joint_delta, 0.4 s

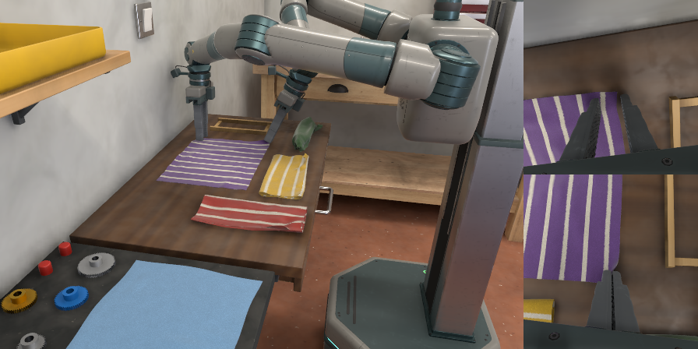R joints 110 15 -118 131 -115 69 128, 508 -26 835, 41 5 -91, -9 -99 -9, 1. L joints 100 -4 -120 52 115 -76 49, 734 -29 825, 0 6 -100, -1 -100 -6, 30. Torso joints 595. Base. Camera 279 1210 1333, 18 -88 -45, -98 -20 1

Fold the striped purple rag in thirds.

R500500500499500499499499 L496499500497498502499500 B500500500
